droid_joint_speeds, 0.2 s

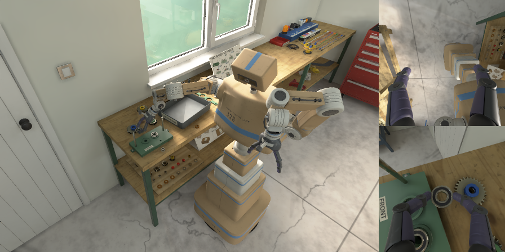R joints 108 1 121 110 51 -35 -84, 441 -547 70, 59 -26 -76, -40 -92 0, 40, tips 0 -28 145, 0 29 146. L joints 165 23 -133 98 -84 62 -129, 329 281 366, 0 0 -100, 0 -100 0, 126, tips 0 75 146, 0 -74 147. Torso joints 451. Base. Camera 1025 539 1151, -52 -54 -66, -72 69 0

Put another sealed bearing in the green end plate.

[0.09, -0.45, 0.09, 0.26, 0.06, -0.02, -0.08, 0.79, 0.000, 0.000, 0.000, 0.000, 0.000, 0.000, 0.01, -0.01, -0.01, -0.02, -0.01, 0.01, -0.02, 0.00, 0.000, 0.000, 0.000, 0.000, 0.000, 0.000, -0.004, 0.000, 0.000, 0.00]
